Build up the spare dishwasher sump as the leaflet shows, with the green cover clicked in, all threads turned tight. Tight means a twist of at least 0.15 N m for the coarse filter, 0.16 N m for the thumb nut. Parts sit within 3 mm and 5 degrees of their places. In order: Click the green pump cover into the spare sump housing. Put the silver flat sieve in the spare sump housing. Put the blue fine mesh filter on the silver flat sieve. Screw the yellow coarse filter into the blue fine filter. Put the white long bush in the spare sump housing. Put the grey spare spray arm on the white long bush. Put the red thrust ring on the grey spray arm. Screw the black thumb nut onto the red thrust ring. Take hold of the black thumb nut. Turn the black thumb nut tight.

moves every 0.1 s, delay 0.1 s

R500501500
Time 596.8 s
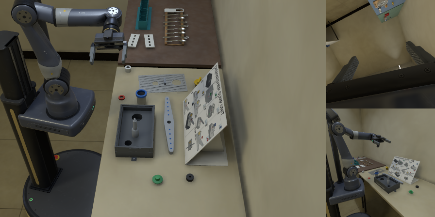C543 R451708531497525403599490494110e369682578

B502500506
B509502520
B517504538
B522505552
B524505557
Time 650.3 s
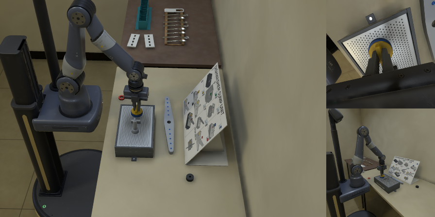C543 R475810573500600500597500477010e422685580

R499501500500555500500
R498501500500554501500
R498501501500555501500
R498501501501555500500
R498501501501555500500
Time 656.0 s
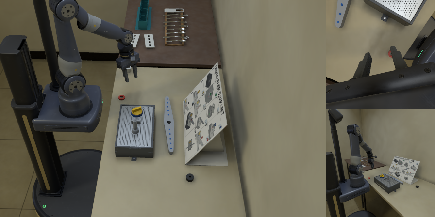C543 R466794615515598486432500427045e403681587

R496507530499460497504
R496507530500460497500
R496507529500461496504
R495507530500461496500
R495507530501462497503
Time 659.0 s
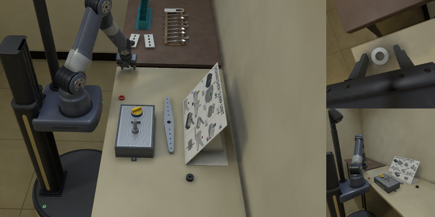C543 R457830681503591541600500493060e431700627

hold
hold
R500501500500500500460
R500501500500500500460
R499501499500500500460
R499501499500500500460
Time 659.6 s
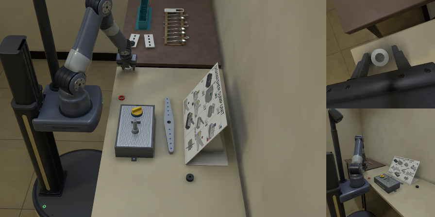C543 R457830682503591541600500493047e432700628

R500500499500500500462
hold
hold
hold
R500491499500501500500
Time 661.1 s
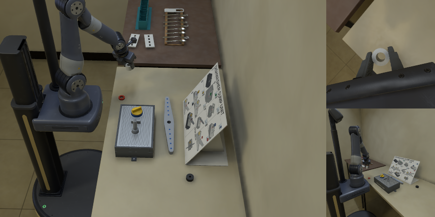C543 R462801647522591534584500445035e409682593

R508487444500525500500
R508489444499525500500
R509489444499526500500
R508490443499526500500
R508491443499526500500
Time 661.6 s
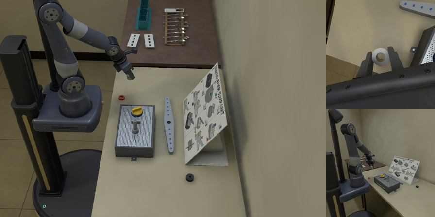C543 R466794619535591523554501416035e390682580

R508492442499526500500
R508492443499525500500
R507492442499524500500
R508492442499523500500
R508493442500523500500
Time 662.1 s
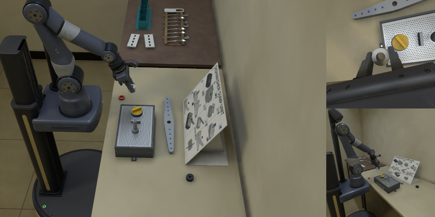C543 R470788585541591503505500400035e379683583

R508494441500522501500
R507496441499519501500
R507499441499518500500
R507505447499515500500
R506511455499512500500
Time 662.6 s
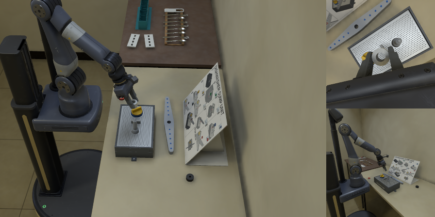C543 R474785556539591489471501404035e386682588

R504516472499508500500
R502519488
R501513497500501500500
hold
hold
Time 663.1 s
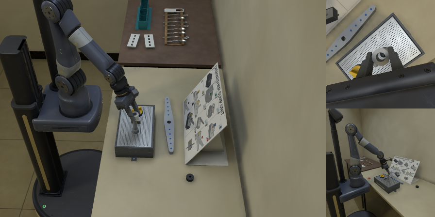C543 R475792543537591483459500409035e398681583

R500502500
R500503499
R500504498
R499505498
R499505498
R500506499
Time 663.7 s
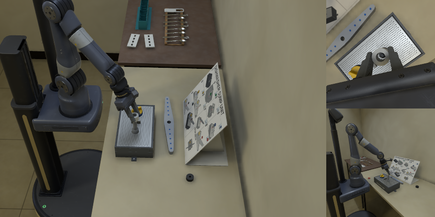C543 R475793542537591484459500409035e400681582

R500506500
R500506500
R500505500
R500504500
hold
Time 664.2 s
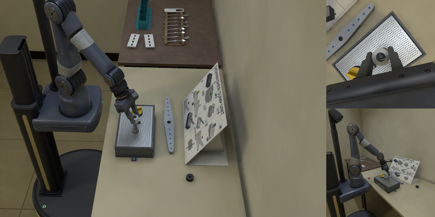C543 R475796542537591483459500409035e402681581

hold
R500506500
R500511500
R500517500
R499521500
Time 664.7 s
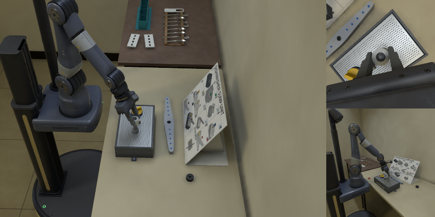C543 R475799542537591484459500409035e404682580

R500521500
R500517500
R500512500
R499507500
hold
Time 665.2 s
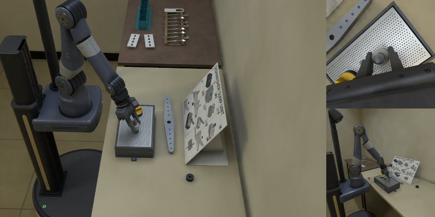C543 R475808542537591484459500409035e413683575

hold
R500501500500500500518
hold
R500501500
hold
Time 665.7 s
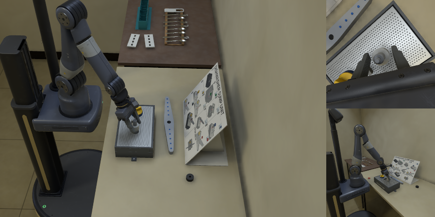C543 R475808542537591483459500409053e414683574

hold
hold
R500491500500501500500
R500480500500503500500
R501469501500507500500
R503462502500510500500
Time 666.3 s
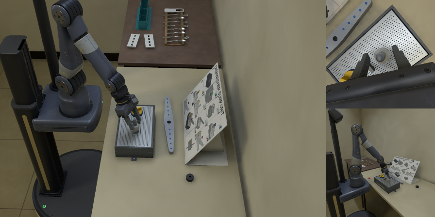C543 R475802542537591482456500410053e409682577

R508460507500513500500
R514465512500515500503
R520477518500516500500
R524489523500517500507
R527501525500518500500
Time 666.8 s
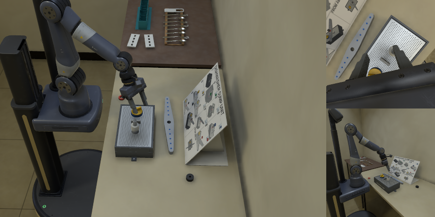C543 R482784549531591473434500425060e397681584

R528509526501519500506
R529516527501521500500
R528521528500522500505
R529525529500522499500
R529527529501522499500
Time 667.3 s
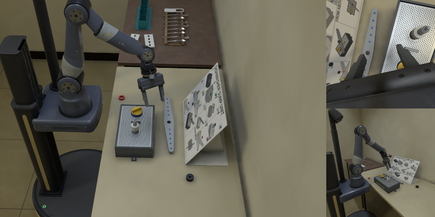C543 R497789563519591464412499452071e418684584

R530530527501521499500
R530534526500520500500
R526536520500517500500
R519534512500512499500
R511528503501508499500
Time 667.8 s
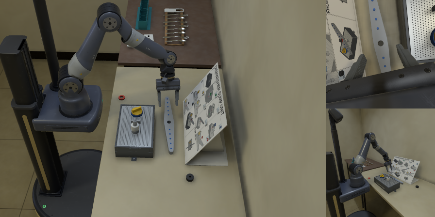C543 R512807577504591459401499488071e447696591

R504521497501504500500
R500512496
hold
hold
hold
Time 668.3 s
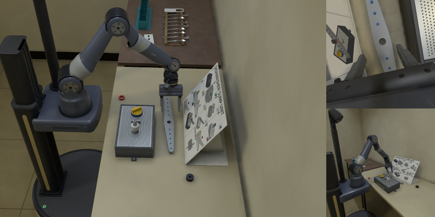C543 R515816577501591460400500496071e455702592

hold
R499506496
R498513493
R496521489
R496525487
R497524488
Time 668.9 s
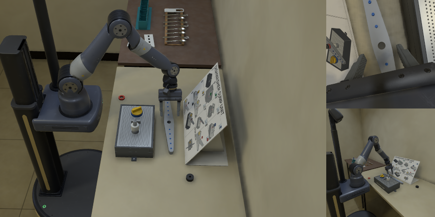C543 R514822574501591460400500496071e457704591

R499521491
R500515493
R500509496
R499504498
hold
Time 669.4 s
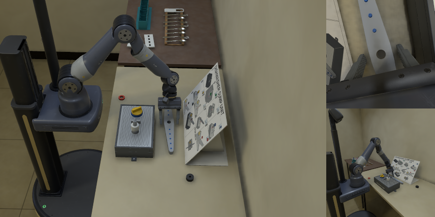C543 R514831570501591460400500496071e462708589

R500501500
R500501500500500499460
R500501500500500499460
R500500500500500500460
R500500500500500500460
R500501500500500500460
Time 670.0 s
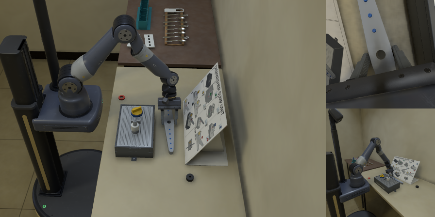C543 R514831570502591460400500496050e462708589

R499501500500500500490
R499501500500500500490
R500501500500500500490
R500501499
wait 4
R500490500500498500500
R499477500500495500500
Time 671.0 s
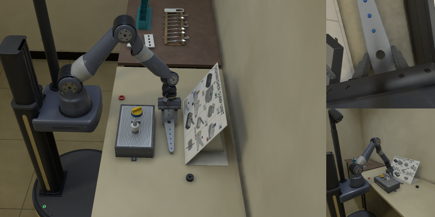C543 R514831570502591460400500496047e462708589

R498463498500490500500
R496453496500484500500
R491450493500479500500
R486452490500477500500
R481457487500475500500
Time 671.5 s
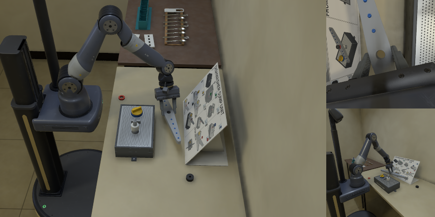C543 R513812569510591461403500476047e446695587

R477462484500474500500
R473470481500475500500
R471477480499476500500
R471483481499477500500
R470487480500479501500
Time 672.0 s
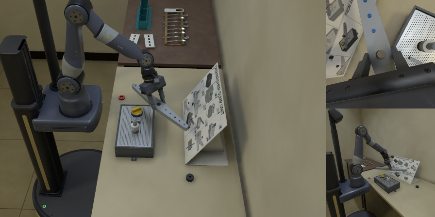C543 R501791560527591470425501434047e416683582

R471491480500481501500
R471493481499482500500
R471496482499484500500
R472499481500485500500
R475507483500487501500
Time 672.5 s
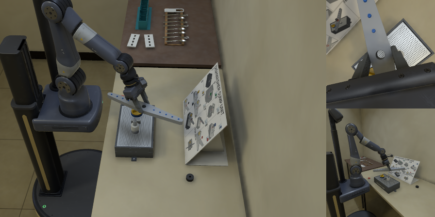C543 R483784548537591482456501410047e397681584

R480515487499489501500
R488520493499492501500
R495520497
R499512499500499500500
R500505500
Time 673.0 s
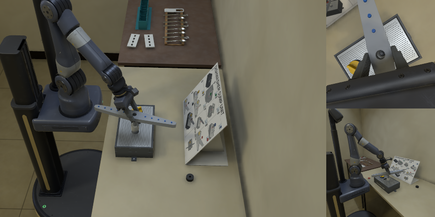C543 R474791542539591489472500404047e398681583

hold
hold
hold
R500502500
R500504500
R500505500
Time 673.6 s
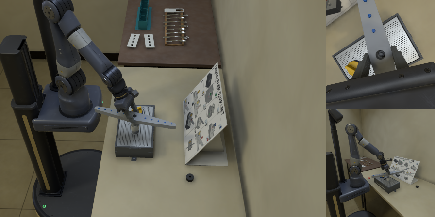C543 R474793542539591489472500404047e399681582

R500506500
R499506500
R500506500
R500505500
R500506500
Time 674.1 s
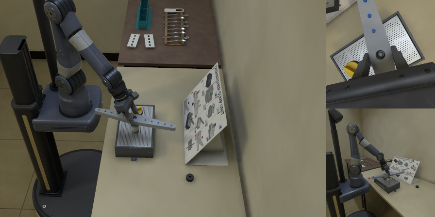C543 R474796542539591489472500404047e401681581

R500506500
R500506500
R499505500
R499505500
R500506500
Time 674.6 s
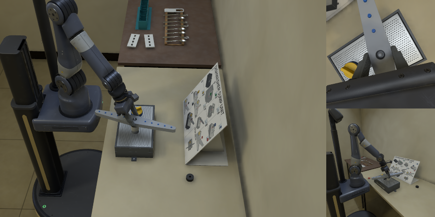C543 R474798542539591489472500404047e404681580

R500506500
R500506500
R500505499
R500505500
R500505500
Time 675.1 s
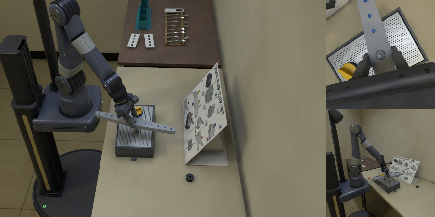C543 R474801542539591489472500404047e406682578

hold
hold
hold
R500501500500500500517
hold
hold
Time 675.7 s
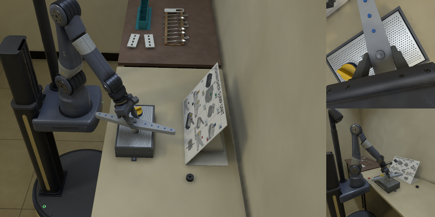C543 R474802542539591489472500404047e407682577

hold
hold
hold
R500490500
R499478502500501500500
R495469512500502500500
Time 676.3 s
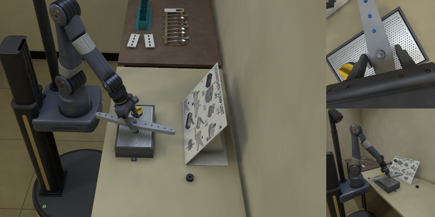C543 R474802542539591489472500404064e405682578

R490466524500503500500
R485476536500504499500
R482489544500504499500
R482501544500504500500
R483507542500505500497
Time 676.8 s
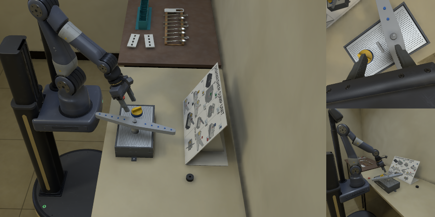C543 R469786555539591486467500406064e381683590

R484510540501505500500
R485511538501504500500
R485513537500504500500
R486514537500504500500
R486515537501505500500
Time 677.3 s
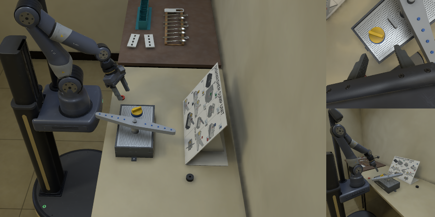C543 R459790580539590482458499409061e370685579

R485517538501505500497
R484518541500505500500
R484520543500505500500
R484523545501505500500
R485526545501504500500
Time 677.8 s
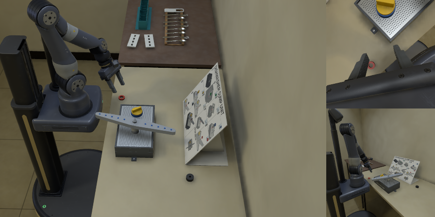C543 R451798602538590478450500414058e389682575

R488529541500504501500
R492531533500503501500
R497529519501502501500
R502523505501501501500
R503513500
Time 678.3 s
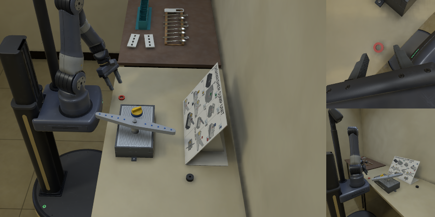C543 R446813621537590475444500417058e407684603

R501505499
hold
hold
R503507501
R506514501
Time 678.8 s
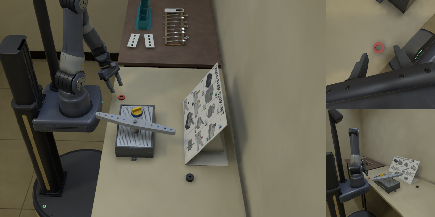C543 R446816621536590475444500417058e410685607

R509521500
R510525499
R510524498
R509521496
R506515496
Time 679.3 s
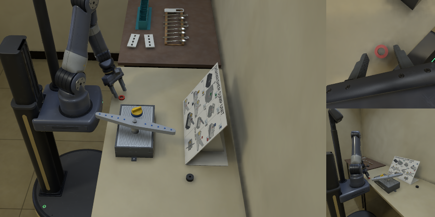C543 R451826621536590475444500417058e420692619

R503509498
R501504499
hold
hold
R500501500500500500460
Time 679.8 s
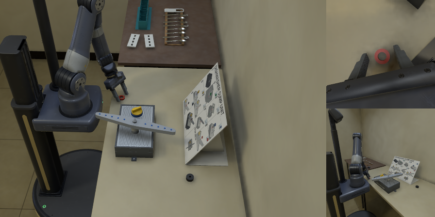C543 R453831619536590476444500417058e424695623

R500501500500500500460
R500501499500500500460
R499501499500500500460
R499501499500500500461
R500501500
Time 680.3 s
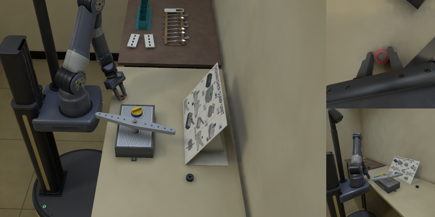C543 R453831619536590475444500417034e424695623

hold
hold
hold
R500490499
R501478497
R502466491
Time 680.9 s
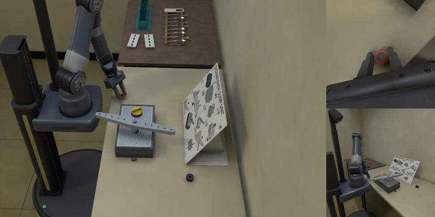C543 R453828619536590476444500417033e423693621

R504459483
R507457471
R510461462
R511467457
R512472454
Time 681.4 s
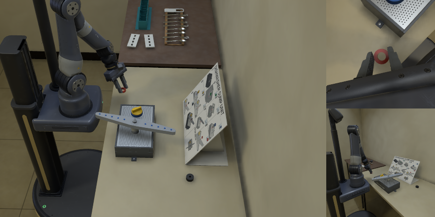C543 R457808608536590476444501417033e405682591

R513476452
R513479452
R514482452
R515484452
R514485452
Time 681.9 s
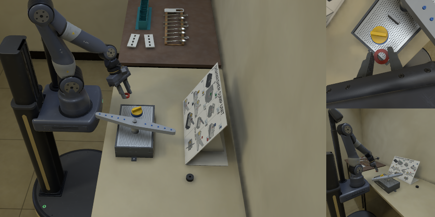C543 R464793579536590476444501417033e383682580

R515486451
R516488449
R516491448
R515499450
R513508457
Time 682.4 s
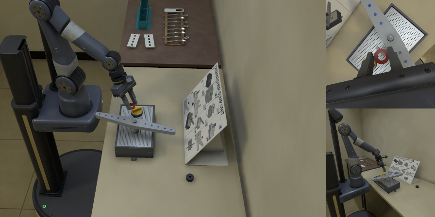C543 R472786551536590476444500417033e385682587

R508516473
R503520490
R501515498500500500500
hold
hold
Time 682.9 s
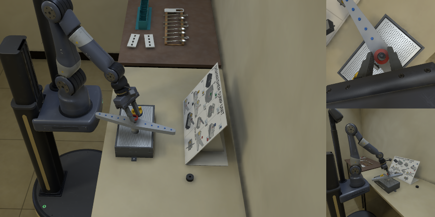C543 R475793542536590475444500417033e398681583

hold
R500502499
R500504499
R500505500
R500506500
R500506500
R500506500
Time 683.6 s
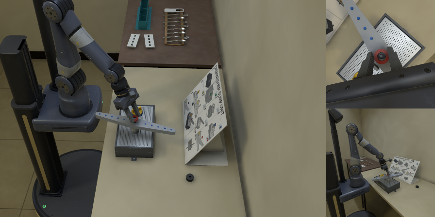C543 R475794541536590475444500417033e400681582

R500506500
R500506500
R500505500
R499506500
R499505500
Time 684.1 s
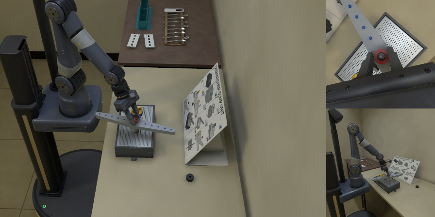C543 R475797541537590475444500417033e402681581

hold
hold
hold
R499501501500500500515
hold
hold
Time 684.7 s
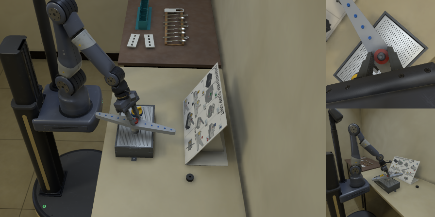C543 R475798541537590475444500417033e403681581

hold
hold
hold
R501489499501501501500
R504479496501502501500
R517479484502505502500
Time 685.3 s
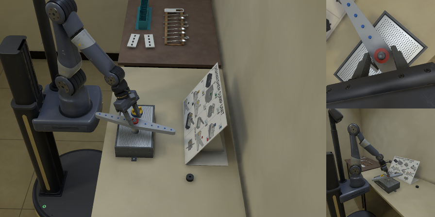C543 R475796541536590476443500418048e401681582

R531484471503508504500
R540494464504511506500
R542503461505513507504
R543510461507514507500
R542512462507515506504
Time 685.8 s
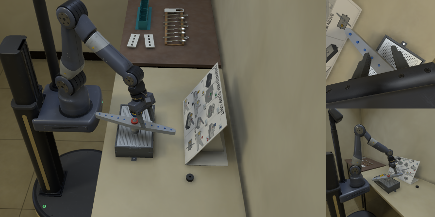C543 R492789526524594477430500428051e417684573

R542513463507515505500
R542514463507516505503
R541516464508515505500
R541517464508514504500
R541519465507513503500
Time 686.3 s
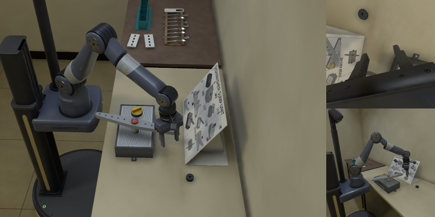C543 R514797506507599488413500451058e446701554

R539521467506512502500
R534524471505510501500
R528526477504507501500
R518525486502505500500
R507521493501503500500
